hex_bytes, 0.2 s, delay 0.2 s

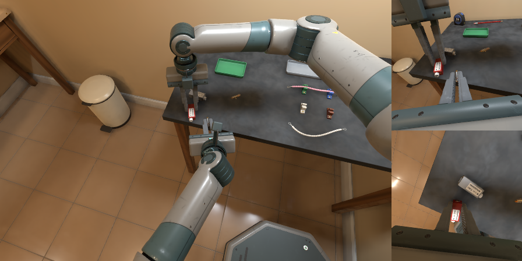R -54 631 440, 1 99 -17, 100 0 6, 24. L 7 630 368, -5 56 83, 100 0 7, 8. Camera 652, -5 88 47, 100 6 0

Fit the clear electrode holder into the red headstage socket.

8007FF800800800800FFF7C56F27CF800800800F3A
